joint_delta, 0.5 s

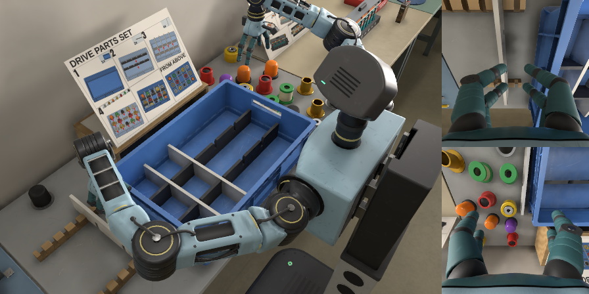R joints 109 48 -90 68 97 -108 -69, 546 -342 260, 0 0 -100, 0 100 0, 112, tips 19 -66 131, 19 66 131, -19 66 131, -19 -66 131. L joints 104 63 -98 85 -84 95 -69, 509 383 158, -1 0 -100, -1 -100 0, 26, tips 19 21 131, 19 -21 131, -19 -21 131, -19 21 131. Torso joints 630. Base. Camera -100 665 1021, 43 -54 -73, -79 -62 0

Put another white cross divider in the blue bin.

R500500500501500500500500t500500500i500500500m500500500r500500500 L448513483453478432440501i500500500m500500500r500500500 B500500500
